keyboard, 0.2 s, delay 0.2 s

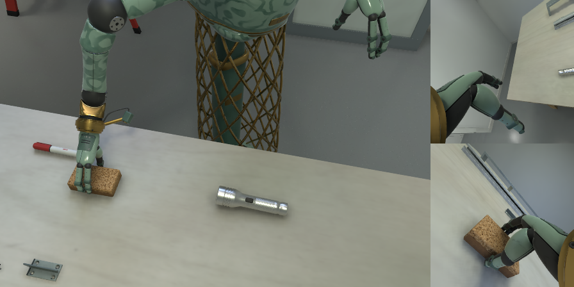R -294 754 457, -5 97 -23, -19 -23 -95, 61, tips 13 2 104, 18 77 106, 3 75 105. L 267 444 578, 0 100 0, -54 0 84, 81, tips 13 10 103, 18 -89 104, 3 -89 105. Camera 1675, 0 80 60, 100 0 0

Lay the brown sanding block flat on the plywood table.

R> a1 r6 x18 thumb 1 13 -3 index -1 -10 0 middle 0 -5 0
